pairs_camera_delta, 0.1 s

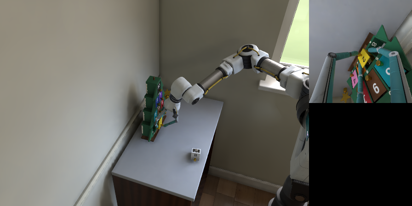R 42 114 1519, -29 66 69, -88 -47 7, 47, tips 0 -15 199, 33 18 200, -32 18 200. Base. Camera 1912, -1 -77 -64

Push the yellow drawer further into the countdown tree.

position x=+4 y=+1 z=-1 thumb thumb_x=+0 thumb_y=+0 thumb_z=+0 index index_x=+0 index_y=+0 index_z=+0 middle middle_x=-1 middle_y=+0 middle_z=+0 | base forward=+0 left=+0 turn_left=+0.0
